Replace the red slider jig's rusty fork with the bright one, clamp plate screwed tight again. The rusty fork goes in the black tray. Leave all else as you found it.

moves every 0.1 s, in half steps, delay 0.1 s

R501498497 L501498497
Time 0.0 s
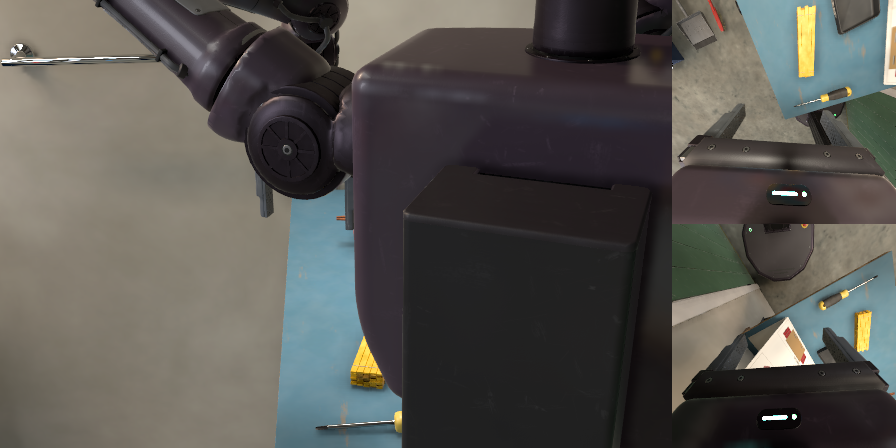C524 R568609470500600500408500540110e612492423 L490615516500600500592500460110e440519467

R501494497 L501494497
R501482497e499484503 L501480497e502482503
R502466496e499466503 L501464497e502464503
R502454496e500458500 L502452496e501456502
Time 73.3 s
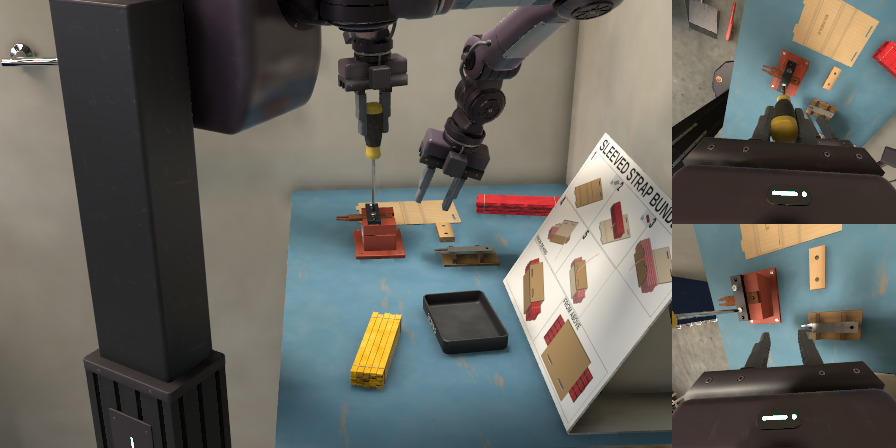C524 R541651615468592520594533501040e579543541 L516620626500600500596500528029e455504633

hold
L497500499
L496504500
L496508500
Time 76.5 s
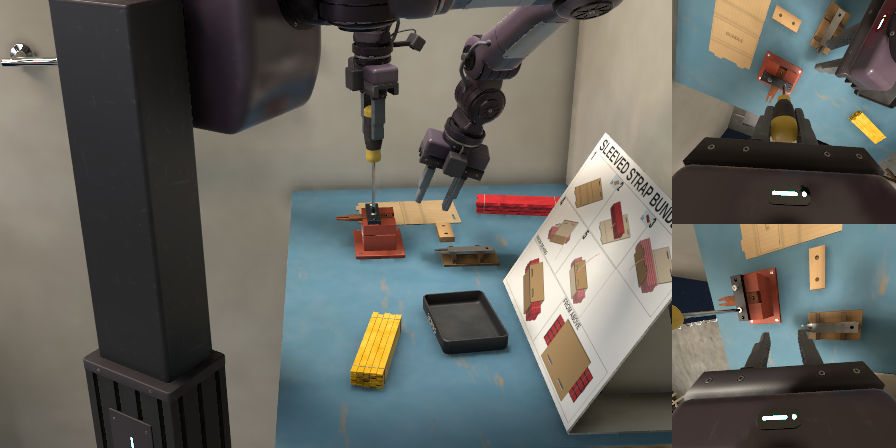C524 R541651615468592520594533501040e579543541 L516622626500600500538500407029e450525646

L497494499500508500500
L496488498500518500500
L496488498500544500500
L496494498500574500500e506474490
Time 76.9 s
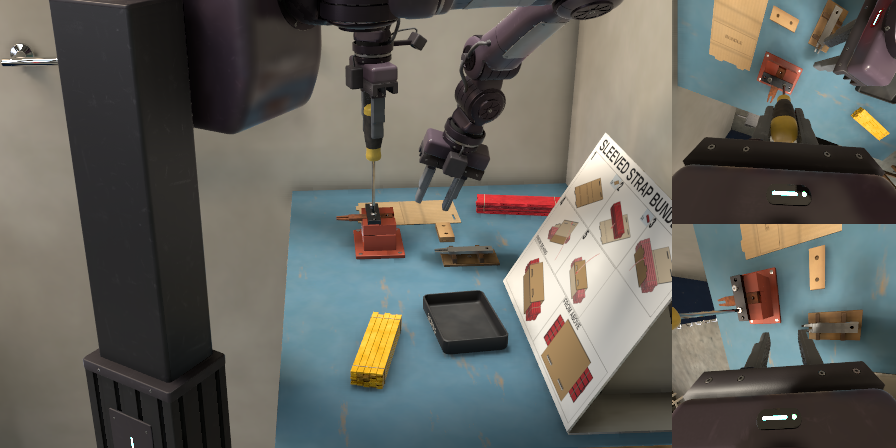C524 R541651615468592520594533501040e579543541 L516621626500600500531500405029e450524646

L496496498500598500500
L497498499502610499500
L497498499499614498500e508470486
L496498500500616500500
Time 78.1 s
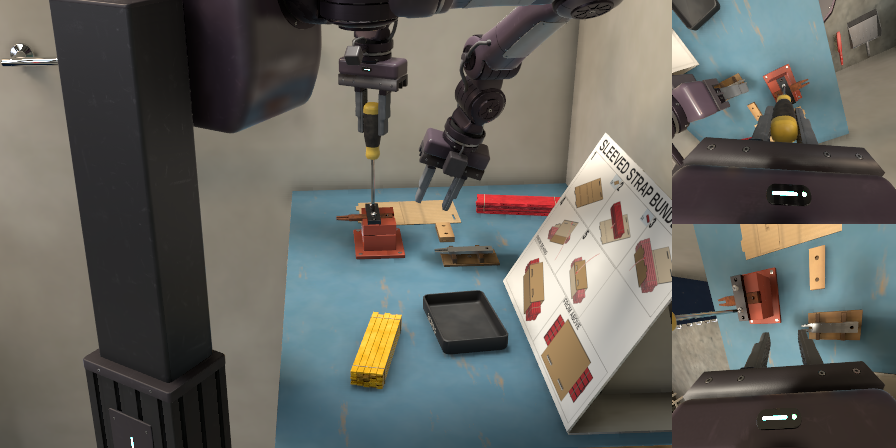C524 R541651615468592520594533501040e579543541 L516620626500600500418500557029e455504633

L497498499502616499500e506496490
L497498499499616498500e501504502
L497498499500616500500e503502501
L497498499500616500500e503504501
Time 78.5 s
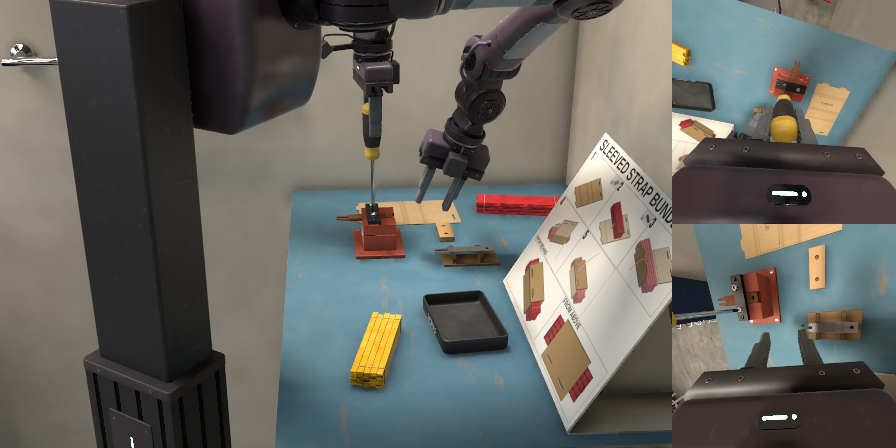C524 R541651615468592520594533501040e579543541 L516620626500600500494500600029e456501630

L496498498500616500500e502508503
L497498499500614500500e501504502
L497498499500610500500e498514513
L497498499500598500500e495520519
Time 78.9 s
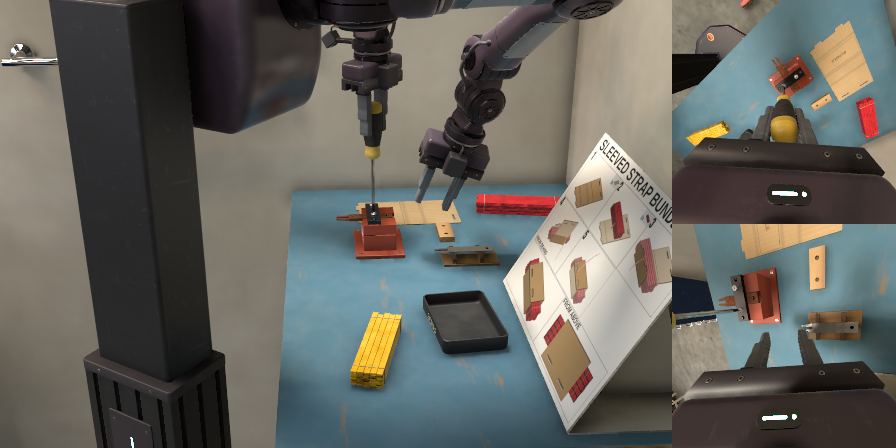C524 R541651615468592520594533501040e579543541 L516620626500600500574500568029e456501630

L496498500500558500500
L497498499500520500500
hold
hold
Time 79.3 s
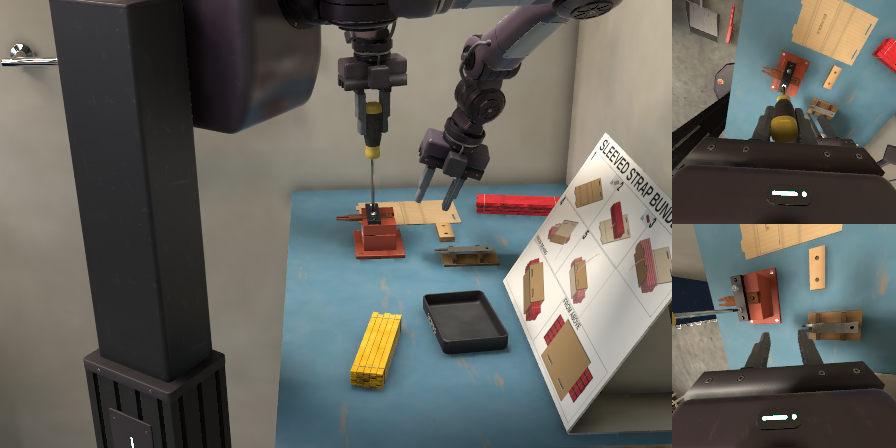C524 R541651615468592520594533501040e579543541 L516620626500600500596500527029e455503632

L497500499
L497504499
L497508499
L497510499499494498500
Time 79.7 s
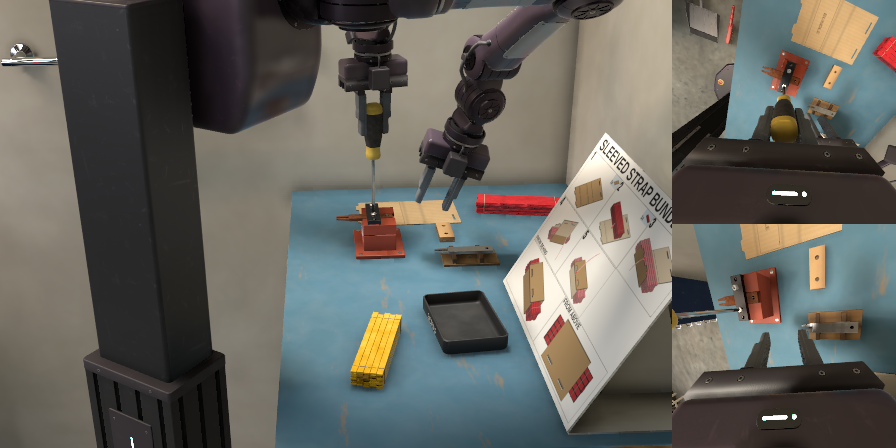C524 R541651615468592520594533501040e579543541 L516621626500600500596500527029e456504632

L496506498499456498500
L496504498500416500500
L497504499500394500500
L496504500499386498500
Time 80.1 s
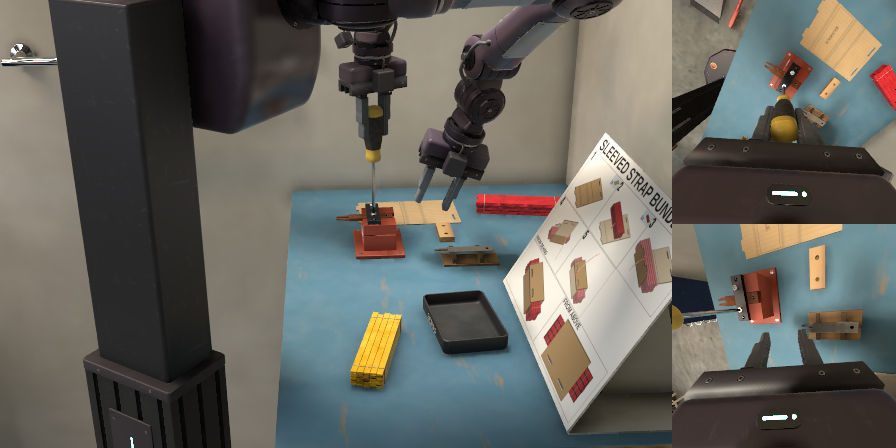C524 R541651615468592520594533501040e579543541 L516622626500600500583500556029e455507635

L496504500499384498500
L496502500499382498500
L496502500499382498500
L497502499500382500500e496536516
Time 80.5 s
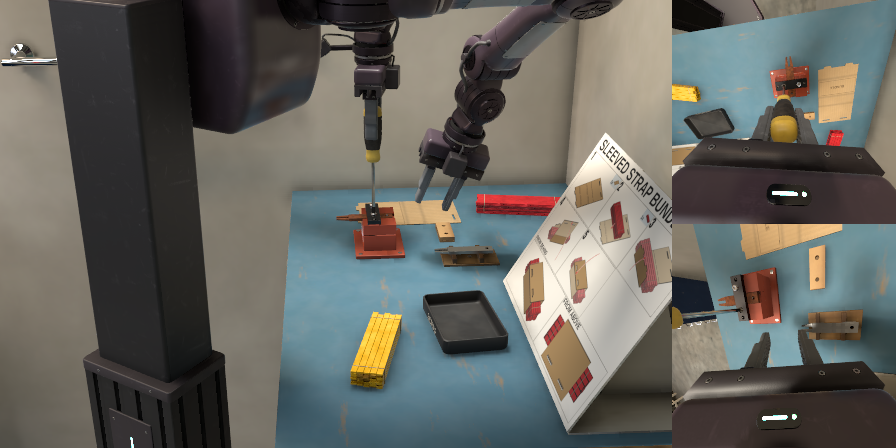C524 R541651615468592520594533501040e579543541 L516622626500600500509500600029e453515641

L496502498500382500500
L495502499500382500500
L496502500499382498500
L496502500500382500500e496530509
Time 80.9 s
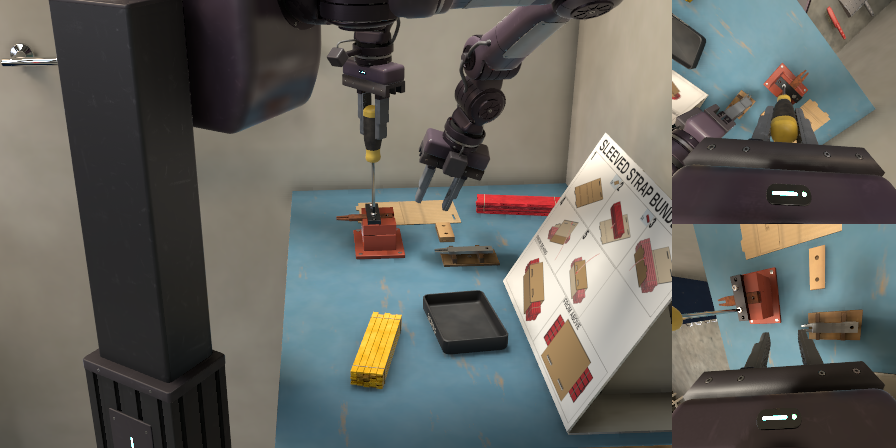C524 R541651615468592520594533501040e579543541 L516622626500600500428499569029e451522644

L496502498500382500500e503510501
L496502498500382500500e503502498
L496502498500384500500e503502498
L496502498500382500500e503500498
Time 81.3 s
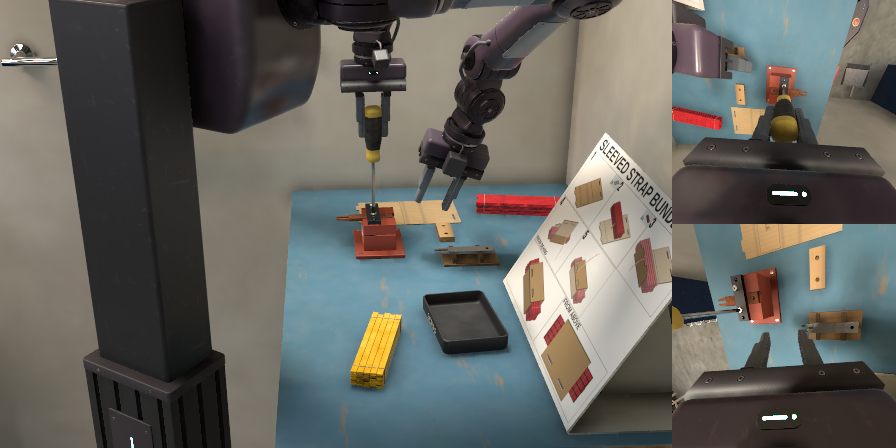C524 R541651615468592520594533501040e579543541 L516622626500600500401500486029e450525646

L497502499500382500500e503506501
L497502499500384500500e503506501
L497502499499382498500e500504500
L496502498499384498500e502502499
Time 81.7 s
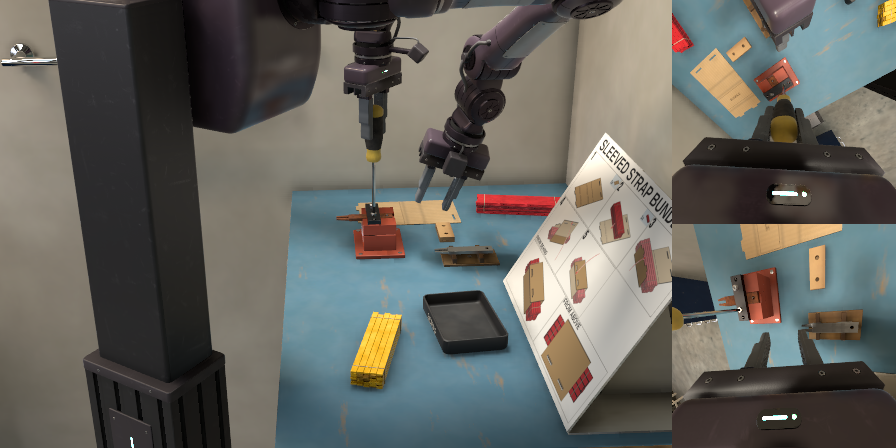C524 R541651615468592520594533501040e579543541 L516622626499600500449500414029e450525646

L496502498500390500500e501510502
L497502499500402500500e503500498
L497502499500440500500
hold
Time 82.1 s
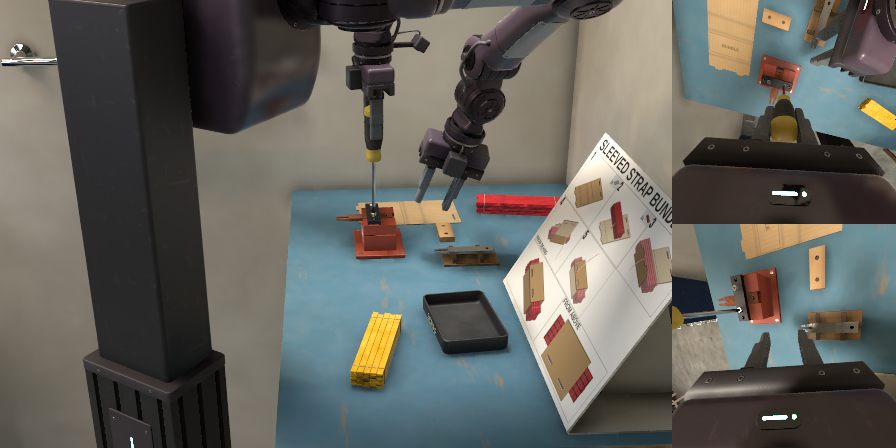C524 R541651615468592520594533501040e579543541 L516622626500600500529500404029e450525645

L496502498499496498500
hold
hold
L497494499500508500500
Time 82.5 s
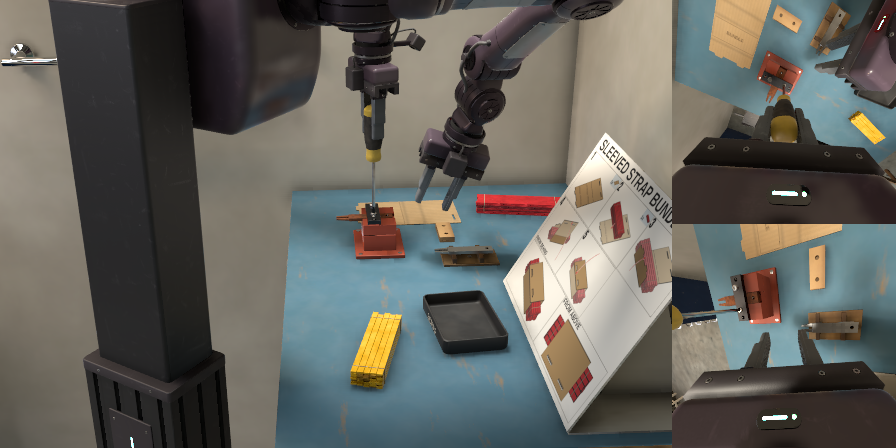C524 R541651615468592520594533501040e579543541 L516622626500600500538500408029e450525646

L496486498500520500500
L496488498500546500500e503478493
L496494498500574500500e507472489
L496496498500598500500
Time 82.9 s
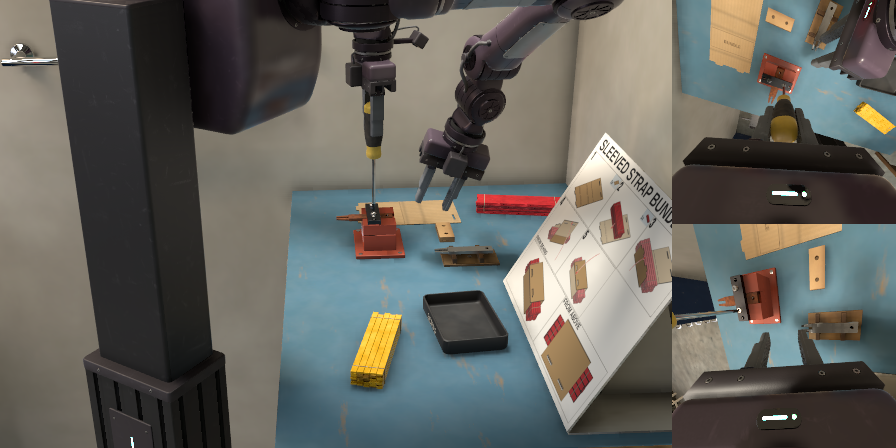C524 R541651615468592520594533501040e579543541 L516620626500600500521500402029e450522645

L496498500500610500500
L497498502502614499500e510470482
L497498499502616499500
L497498499500616500500e511468479
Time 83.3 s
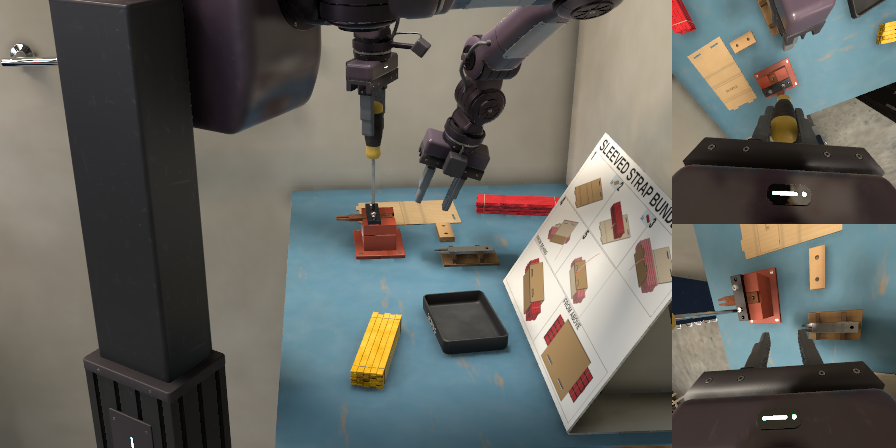C524 R541651615468592520594533501040e579543541 L516620626499600500443500418029e451516642

L496498498500616500500
L496498498500616500500e512468477
L497498499500616500500
L496498500500616500500e513470471
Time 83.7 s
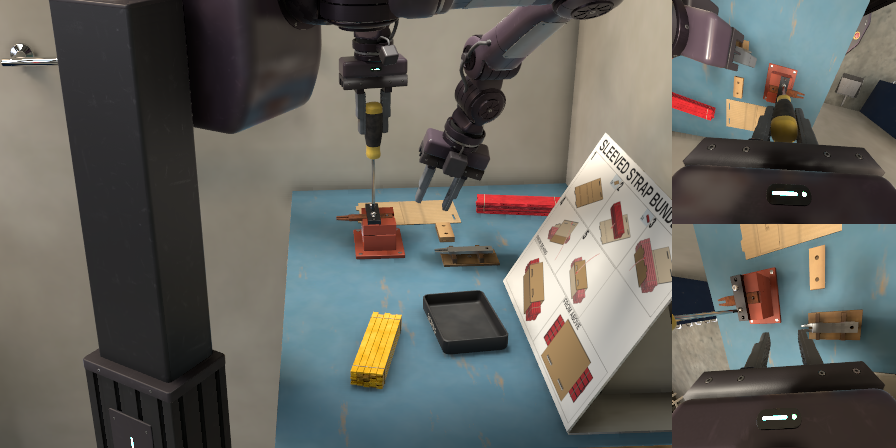C524 R541651615468592520594533501040e579543541 L516620625499600500400499494029e454508637

L496498500499616498500
L497498499499616498500
L497498499500616500500e510488482
L497498499502616499500e506498494
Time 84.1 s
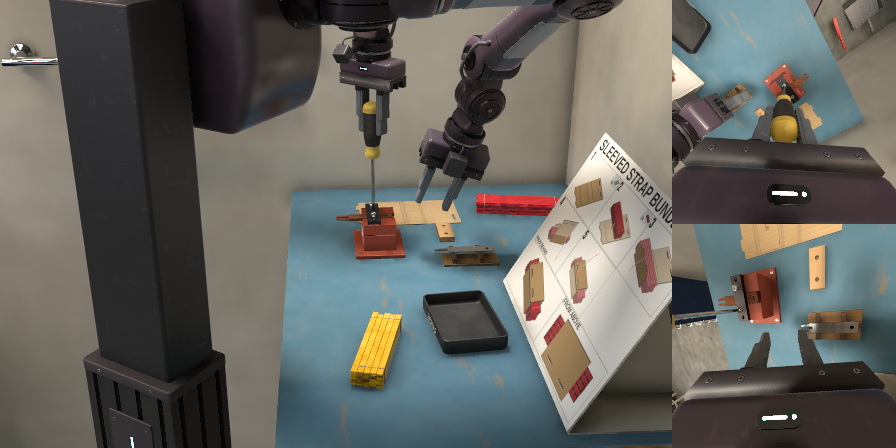C524 R541651615468592520594533501040e579543541 L516620626500600500433500574029e456502631

L497498499500616500500e503502501
L497498499500616500500e503504501
L497498499500616500500e501504502
L497498499500616500500e502502499
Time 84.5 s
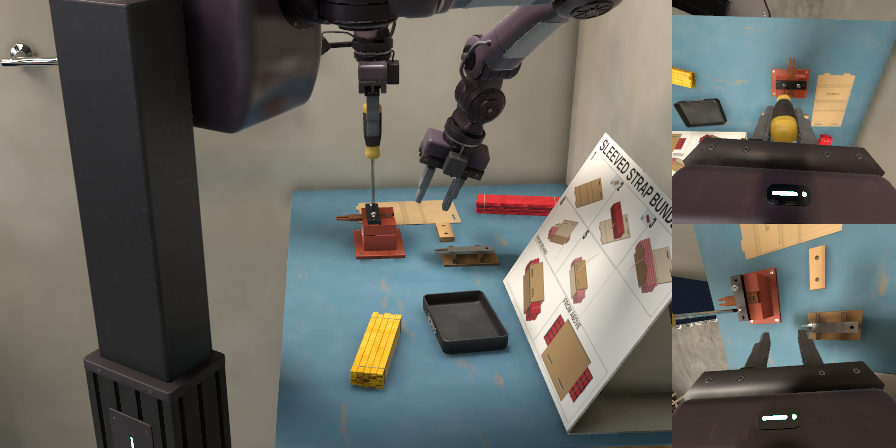C524 R541651615468592520594533501040e579543541 L516620626500600500516500599029e456501630

L497498499500614500500e500506504
L496498498500610500500e495518519
L497498499500598500500e495522519
L496500500500558500500
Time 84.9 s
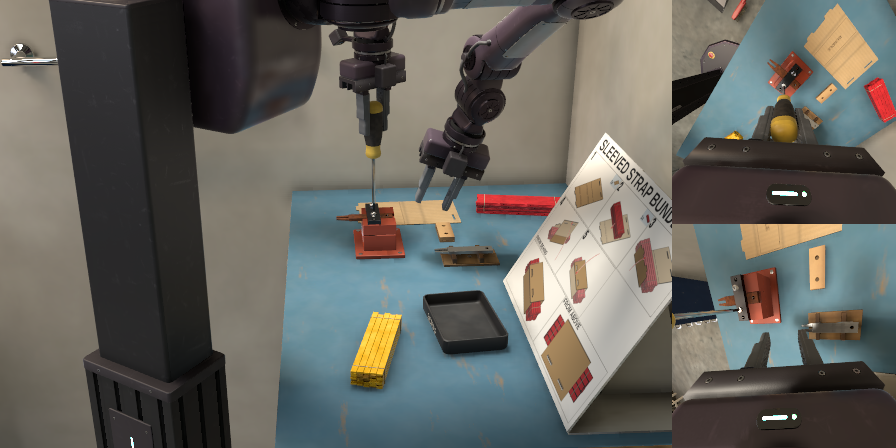C524 R541651615468592520594533501040e579543541 L516620626500600500586500551029e455502632

L497498499500518500500
L496496498500504500500
hold
hold
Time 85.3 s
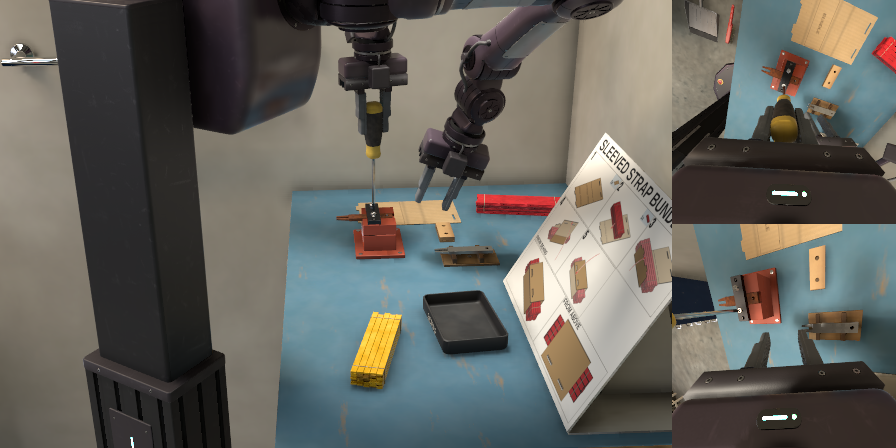C524 R541651615468592520594533501040e579543541 L516620626500600500596500526029e455503632

L496502500
L497506502
L497510502
L497510499500492500500
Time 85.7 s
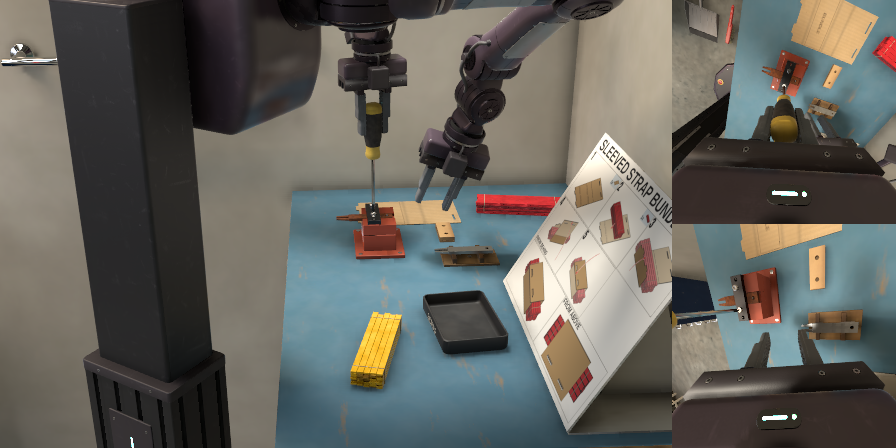C524 R541651615468592520594533501040e579543541 L516621626500600500596500526029e455504632

L496506498502456499500
L496504498502416499500
L496504500500394500500
L497504502499386498500
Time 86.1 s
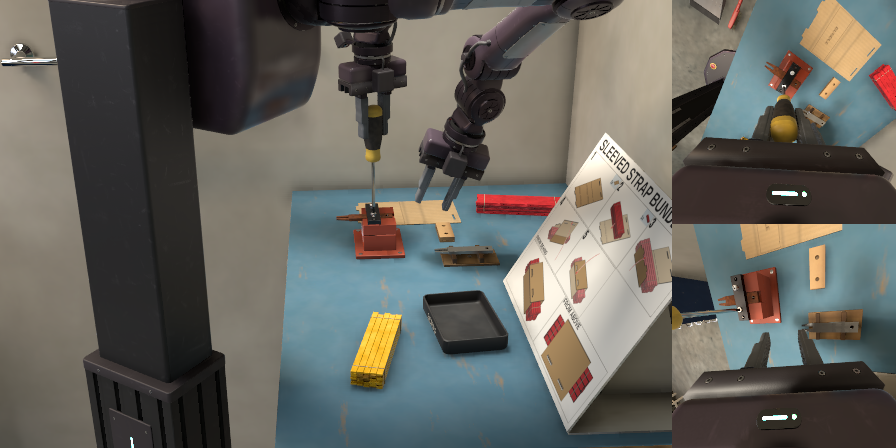C524 R541651615468592520594533501040e579543541 L516622626500600501582499557029e455507635

L497504502499384498500
L496504500499382498500
L496504500502382499500
L496504500502382499500
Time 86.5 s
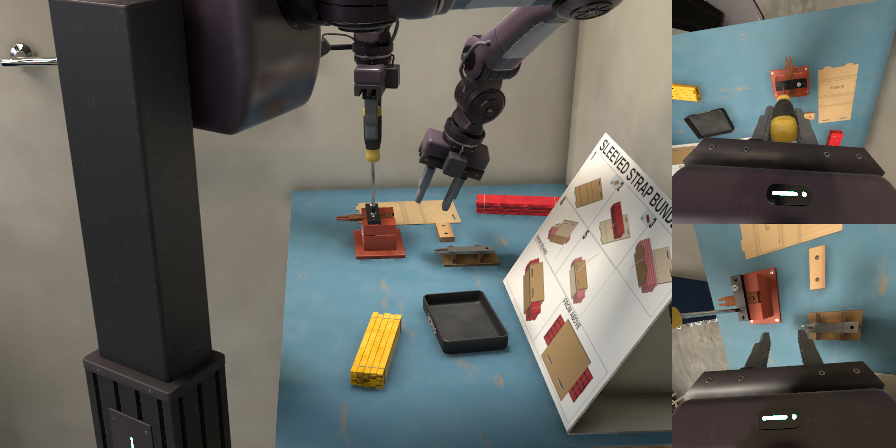C524 R541651615468592520594533501040e579543541 L516622626500600500509500600029e452515641

L496504500500382500500e495534515
L496504500500382500500
L496504500500382500500
L496504500502382499500e496528509
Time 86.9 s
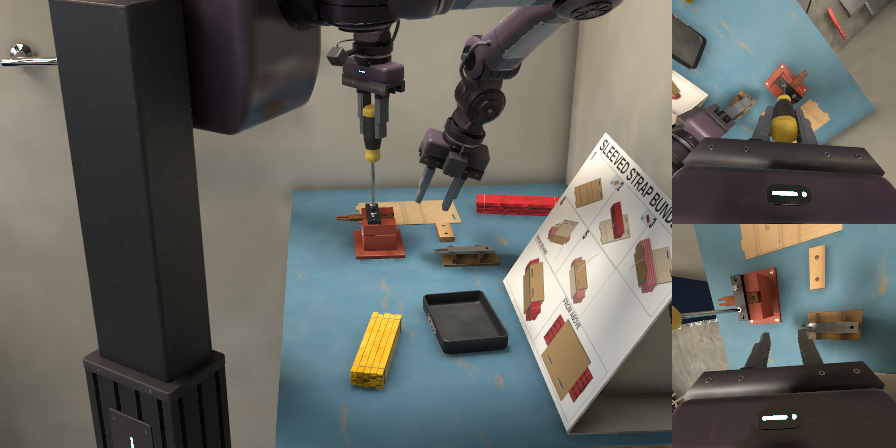C524 R541651615468592520594533501040e579543541 L516622626500600500428500569029e451522644

L496504500500382500500e501510502
L496504500500382500500e503500498
L496504498502384499500e504506500
L496504498503384501500e504506500
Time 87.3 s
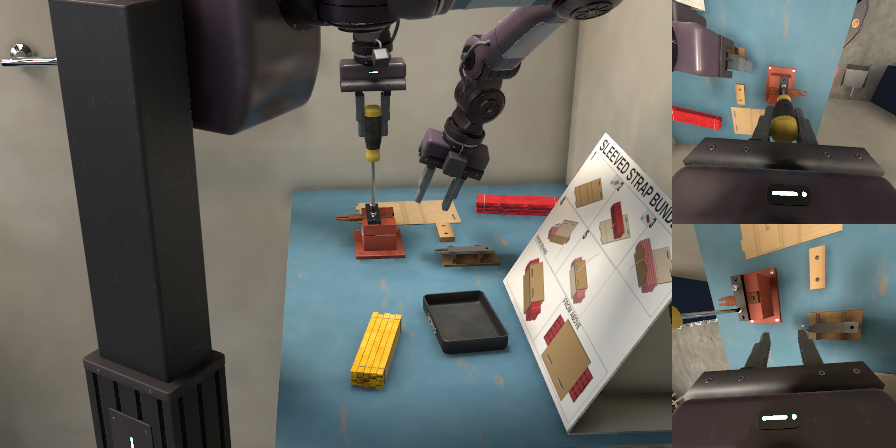C524 R541651615468592520594533501040e579543541 L516622626500600499401500486029e450525646

L497504499500382500500e504508500
L496504500500382500500e502502499
L496504500500382500500e502504499
L496504500500384500500e502502499
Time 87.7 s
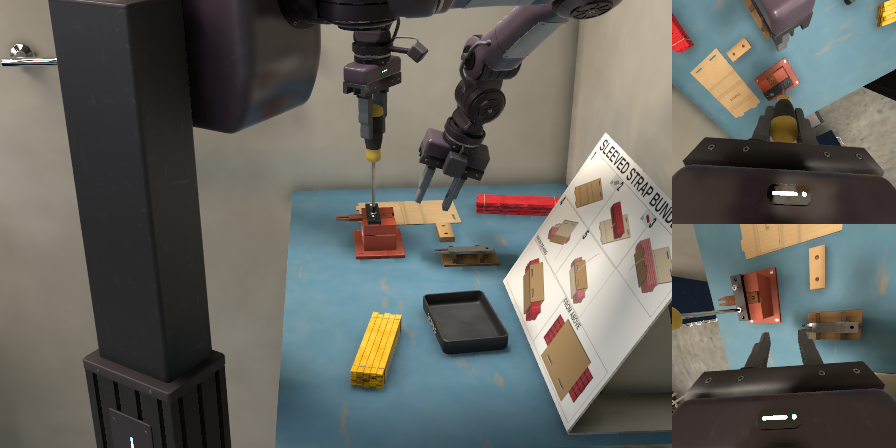C524 R541651615468592520594533501040e579543541 L516622626500600500449500414029e450525646

L497504499500388500500e503506501
L497504499500400500500e504504500
L497504499500440500500
hold
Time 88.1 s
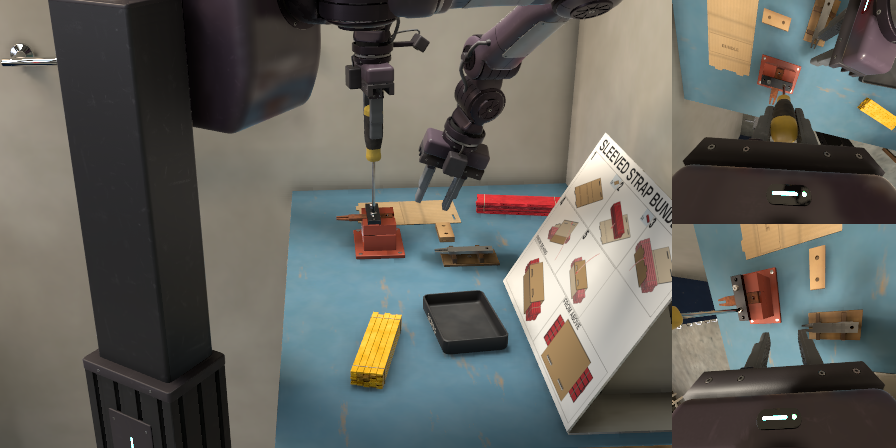C524 R541651615468592520594533501040e579543541 L516622626500600499529500404029e450525646

L495504499502496499500
hold
hold
L497496499500506500500
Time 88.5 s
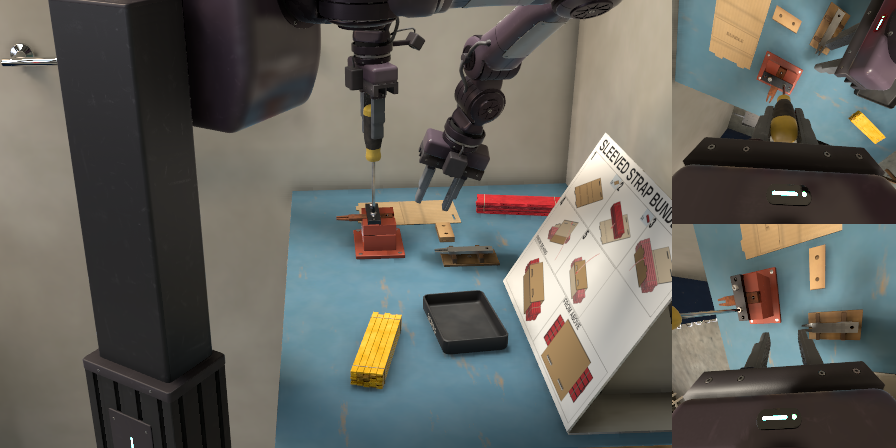C524 R541651615468592520594533501040e579543541 L516622626500600500538500407029e450525646

L497488499500518500500
L497488499500546500500e504476491
L496494498500576500500
L496496498500598500500
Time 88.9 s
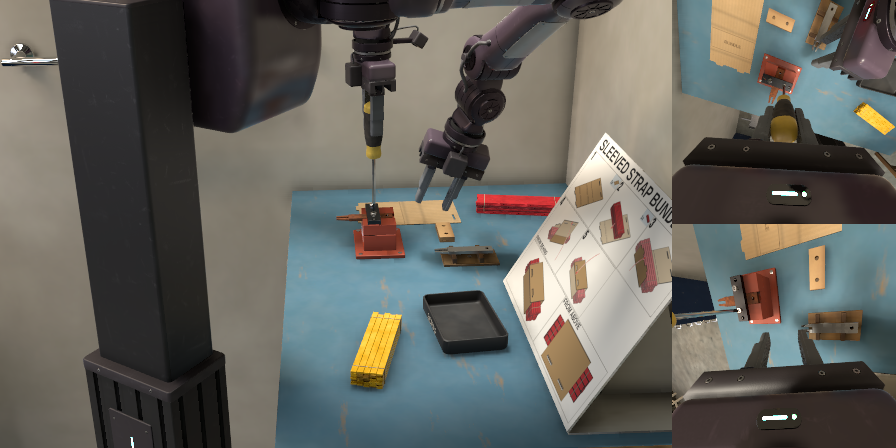C524 R541651615468592520594533501040e579543541 L516620626500600500521500402029e450523645

L496496498502610499500
L496498500502614499500e510466482
L496500500500616500500
L497498499500616500500
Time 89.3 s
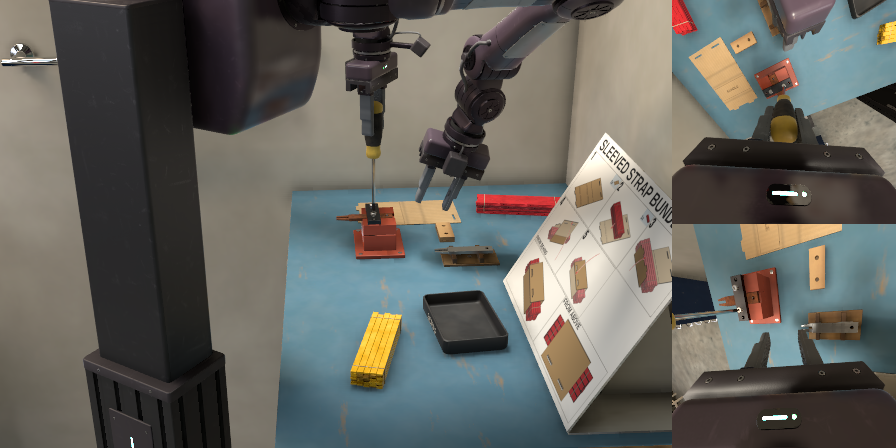C524 R541651615468592520594533501040e579543541 L516620626500600500443500418029e451516642

L497498499500616500500e512466477
L496498500500616500500
L496498500502616499500
L496498498502616499500
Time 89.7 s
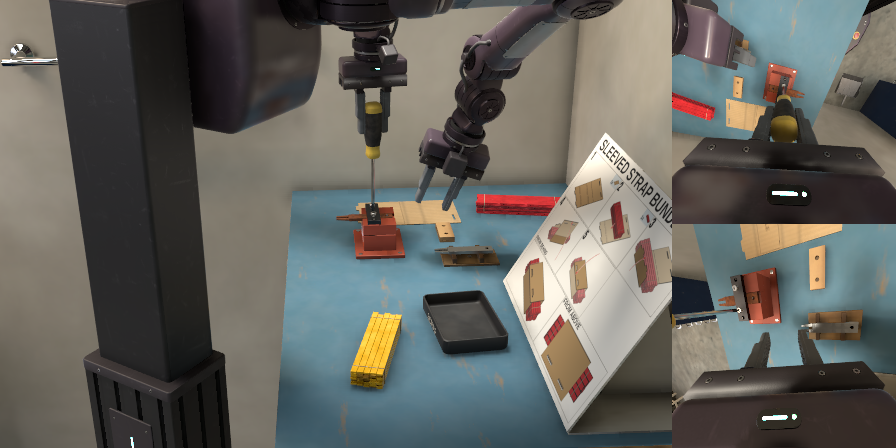C524 R541651615468592520594533501040e579543541 L516620626499600500400499494029e453509637

L496498498500616500500e515470470
L497498499500616500500
L498498501500616500500e509484480
L497498499500616500500e502500496
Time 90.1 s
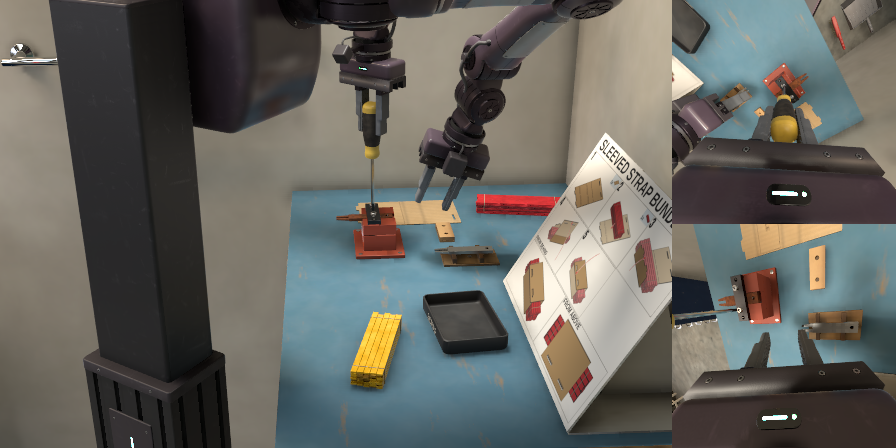C524 R541651615468592520594533501040e579543541 L516620626500600501433499574029e456502631

L496498500499614498500e499506503
L496498500499614498500e502502499
L497498499500616500500e505502497
L498498497500618500500e505506501
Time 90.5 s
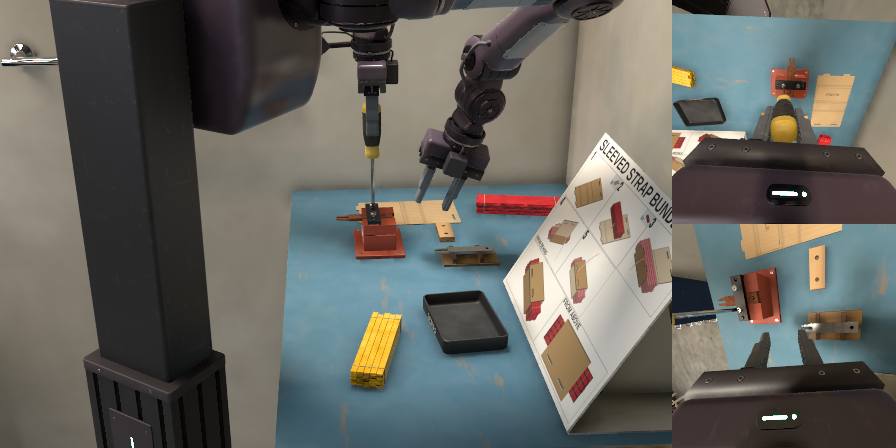C524 R541651615468592520594533501040e579543541 L516620626500600500515500599029e456501630

L498498497500616500500e504506502
L497498499500610500500e498514513
L496498500500598500500e498518515
L496498500500558500500
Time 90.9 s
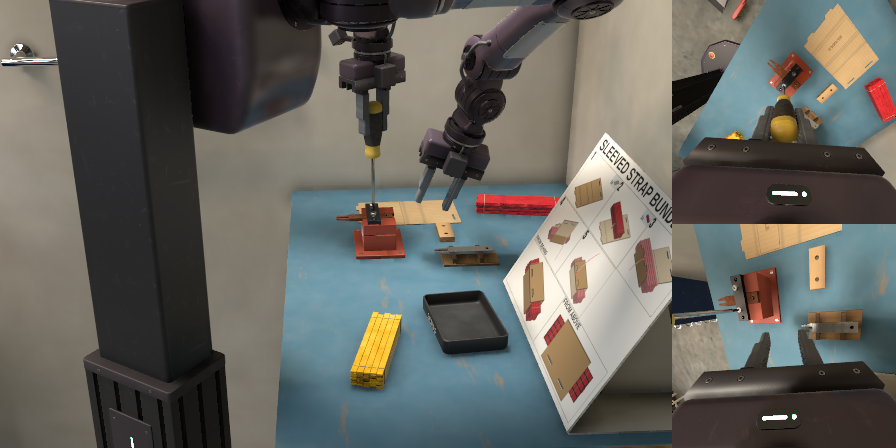C524 R541651615468592520594533501040e579543541 L516620626500600500586500551029e455502631

L497498499500518500500
hold
hold
L497500499
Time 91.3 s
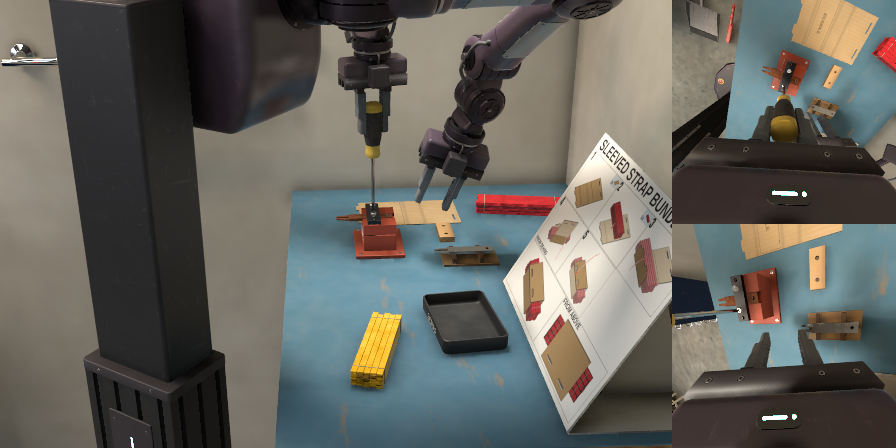C524 R541651615468592520594533501040e579543541 L516620626500600500596500527029e455503632

L497504499500502500500
L496508500e503518510
L496510500502494499500e500526519
L497506499500470500500e495530524
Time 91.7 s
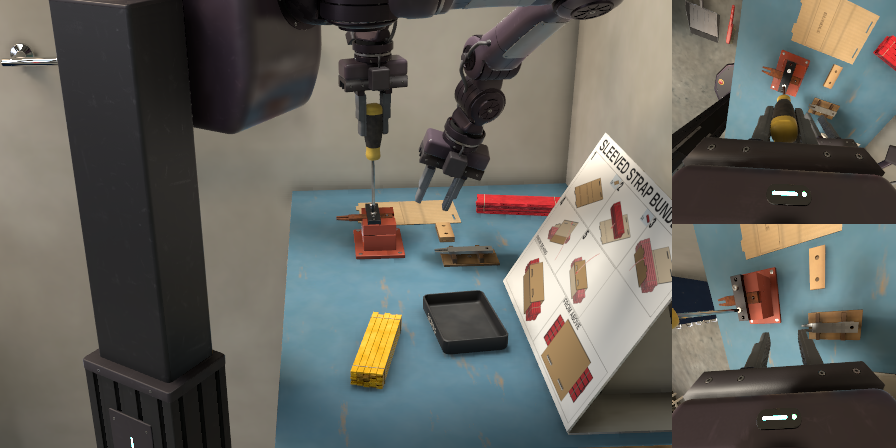C524 R541651615468592520594533501040e579543541 L516621626500600500597500526029e455504633

L496504500500442500500
L496504500500414500500
L496504500500392500500
L496504500500384500500
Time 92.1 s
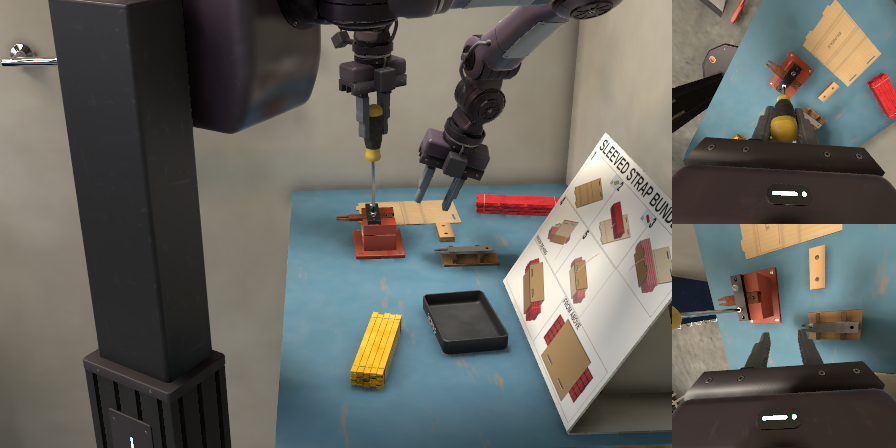C524 R541651615468592520594533501040e579543541 L516622626500600500578500563029e454510637

L496504500502384499500
L496504500502384499500
L496504500500384500500e493534516
L496504500500384500500
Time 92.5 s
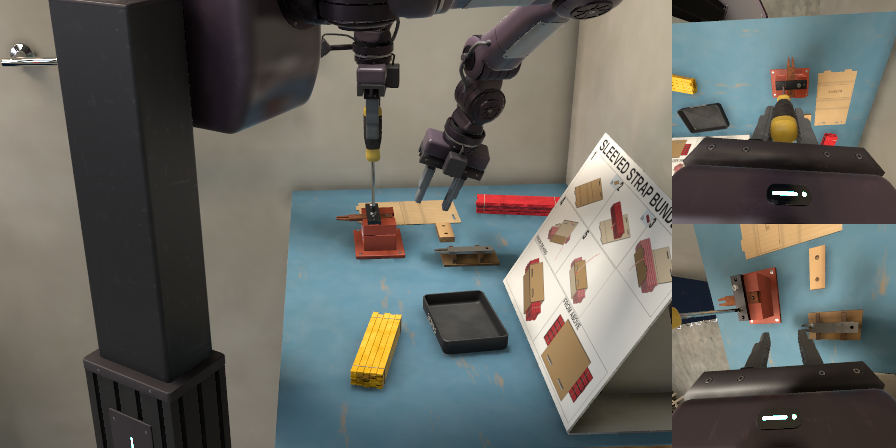C524 R541651615468592520594533501040e579543541 L516622626500600500500500600029e452518642

L496504500502384499500e498522508
L496504500502384499500
L496504500502384499500
L496504500500384500500e500528507
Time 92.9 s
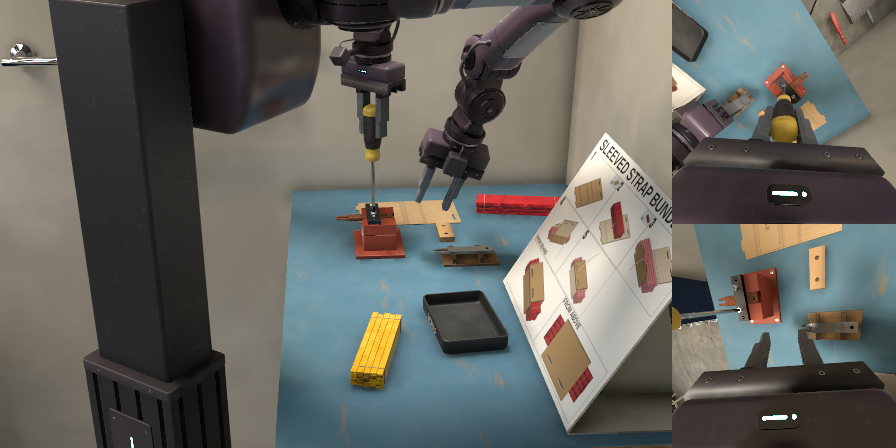C524 R541651615468592520594533501040e579543541 L516621626500600500423500564029e450523645

L496504500500382500500e503502498
L497504499500382500500e505500497
L496504498501388502500e505500497
L496504498500404500500
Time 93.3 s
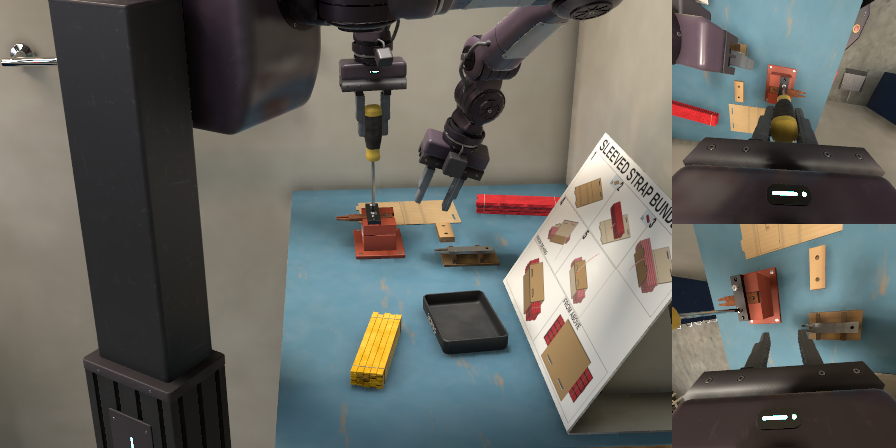C524 R541651615468592520594533501040e579543541 L516621626500600500402500480029e450525646

L496504498500426500500e503508501
L497504499500458500500
hold
hold
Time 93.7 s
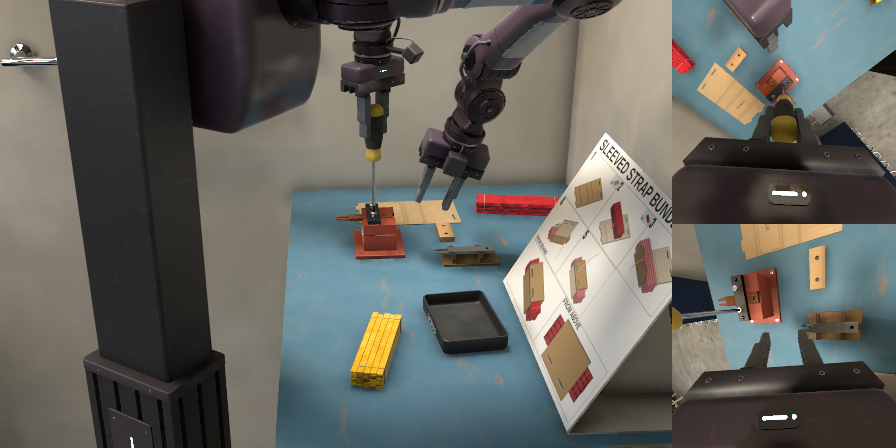C524 R541651615468592520594533501040e579543541 L516621626499600500427499432029e450525646

hold
R496480500498500497500 L495492499500502500500
R492458502496500493500 L495478499500506500500
R489436504494498490500 L493458500502502499500e494466494
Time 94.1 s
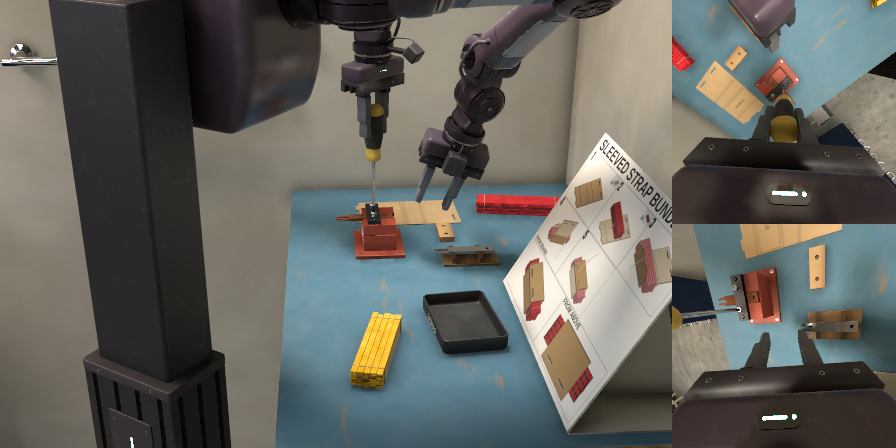C524 R541649615468593519595532501040e579542541 L516621626499600500427499431029e450525646

R479422508495498487500 L484448500502494499500e486448492
R460430519493498484500 L455460506500472500500e461466509
R441448530490498483500 L423482515500448500500e435492527
R425474542490498483500 L403498525500436500500e419488527
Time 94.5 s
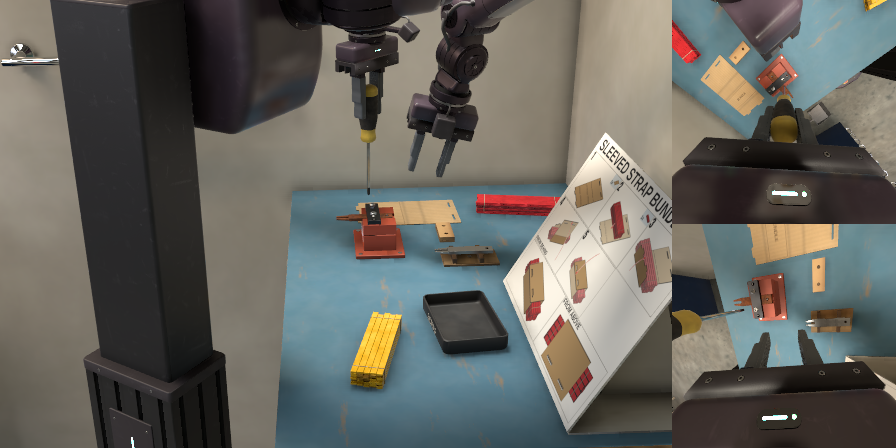C524 R537635617477596515597523500040e578533546 L512612626500600500433500425029e445517646

R421500547490498483500 L395502527497430499500e411492523
R428530540491498485500 L396504525497428499500e404506522
R443554529491498485500 L398504521500428500500
R467568515491498485500 L409502515501434502500
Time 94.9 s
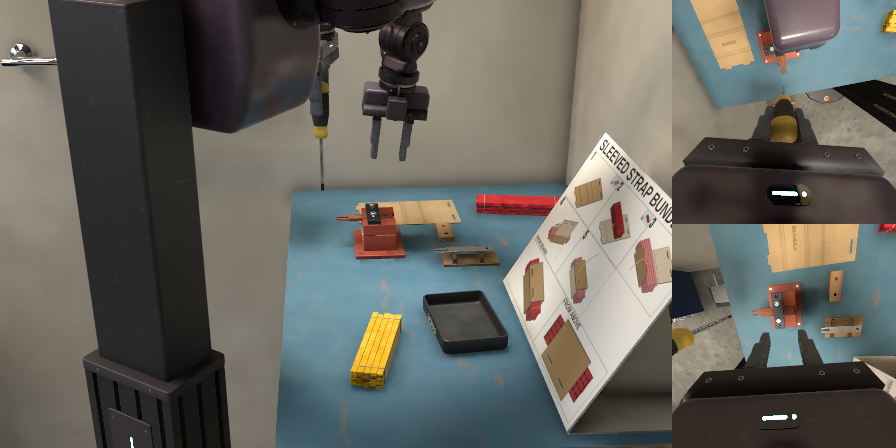C524 R521634627489599507599511501040e565532567 L490613633500600499480500402029e424516652

R486570504493498488500 L421502512499444503500
R497556499498498492500 L442502509499458503500e444498496
R499538498499498494500 L464500505501472502500e467484492
R501518497 L484498500500486500500e483488494
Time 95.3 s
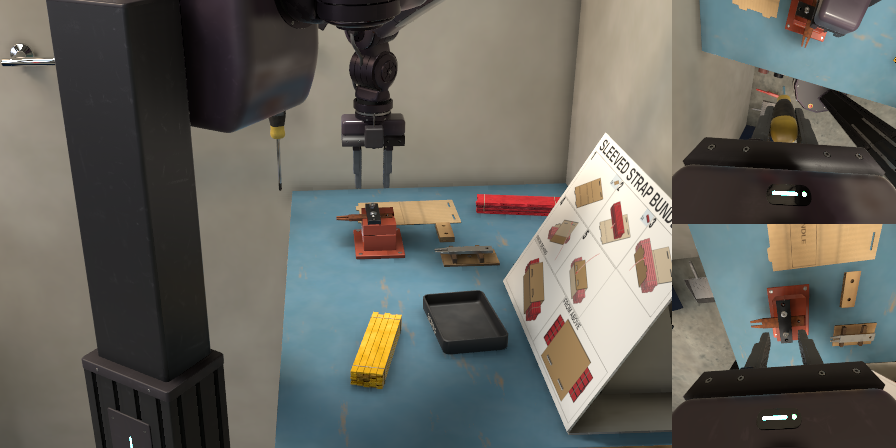C524 R516649630499600501600501502040e554540578 L472614637500600499523499403029e405519653

R501504497 L496498498500496500500
hold
hold
hold
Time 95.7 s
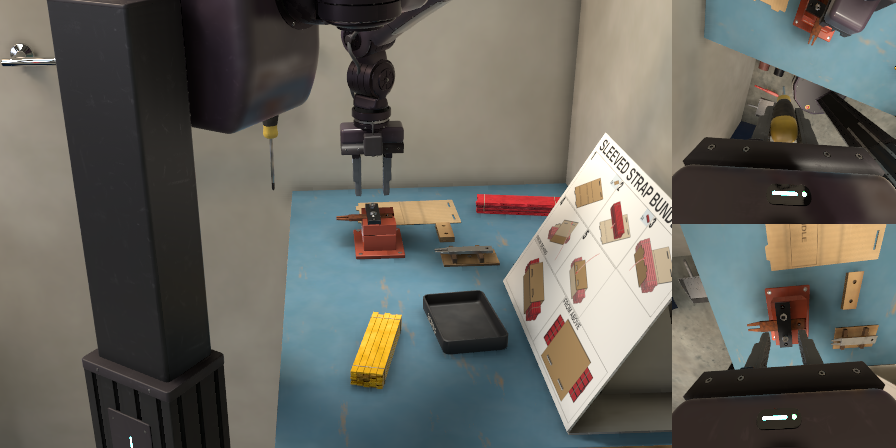C524 R516651630500600500600500502040e553542580 L470613637500600500530500404029e403517652

hold
R501498497
R502498496 L501498495
hold
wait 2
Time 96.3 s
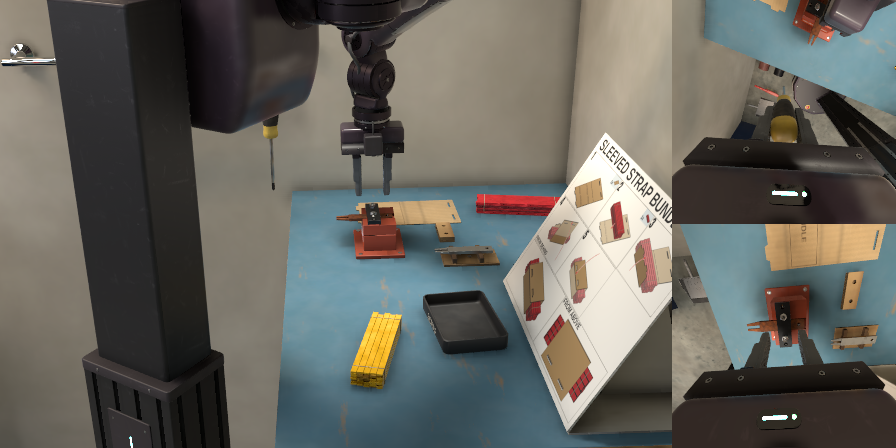C524 R516651630500600500600500502040e553541579 L470613637500600500529500404029e403517652

R501514497
R501528497
R501534497
R503534498
